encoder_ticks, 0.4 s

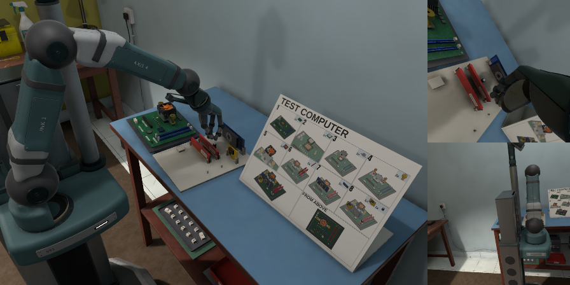R joints -87 16 108 26 -18, 86 528 100, 18 -11 -98, -19 97 -14, 0, tips 9 46 119, 23 46 123, 2 55 126. Torso joints 491. Base. Camera 802 -17 735, -64 50 -59, 61 79 0
1061,2234,3280,2340,1848,0,9,46,119,23,46,123,2,55,126,491,0,0,2048

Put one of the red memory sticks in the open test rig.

1018,2321,3138,2572,1451,22,11,28,123,24,64,126,3,65,126,491,0,0,2048
